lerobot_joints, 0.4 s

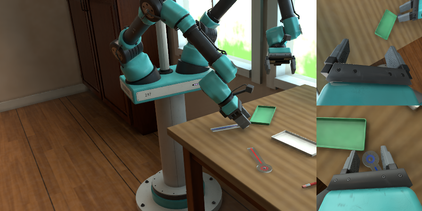R joints -18 60 89 38 12 100, 685 59 21, 32 53 -78, 86 -52 0, 56. L joints 28 25 122 103 29 25, 528 336 131, 72 -38 -58, -43 -90 5, 94. Camera 1759 -605 610, -89 27 -37, 33 94 -10
{"right_j1.pos": -17.9, "right_j2.pos": 59.6, "right_j3.pos": 88.6, "right_j4.pos": 37.5, "right_j5.pos": 11.7, "right_j6.pos": 100.2, "right_grip.pos": 60, "left_j1.pos": 28.0, "left_j2.pos": 25.3, "left_j3.pos": 121.9, "left_j4.pos": 102.6, "left_j5.pos": 29.0, "left_j6.pos": 25.3, "left_grip.pos": 100}

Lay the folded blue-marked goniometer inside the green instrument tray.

{"right_j1.pos": -17.9, "right_j2.pos": 59.6, "right_j3.pos": 88.6, "right_j4.pos": 37.4, "right_j5.pos": 11.8, "right_j6.pos": 100.4, "right_grip.pos": 35, "left_j1.pos": 28.0, "left_j2.pos": 25.3, "left_j3.pos": 121.9, "left_j4.pos": 102.6, "left_j5.pos": 29.0, "left_j6.pos": 25.3, "left_grip.pos": 100}
